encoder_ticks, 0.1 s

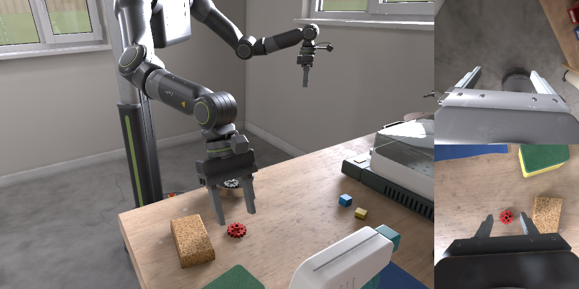R joints 29 51 40 39 -63 18, 543 -707 50, 25 -26 -93, -72 -70 0, 60. L joints 45 10 63 12 -107 7, 641 234 97, 0 0 -100, 0 -100 0, 110. Torso joints 845. Camera 659 -1179 431, -28 86 -42, 96 29 -3
2381,2627,2503,2488,1326,2248,60,2565,2161,2765,2182,828,2125,110,845

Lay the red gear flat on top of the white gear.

2396,2615,2462,2480,1351,2232,60,2565,2161,2764,2182,829,2125,110,845
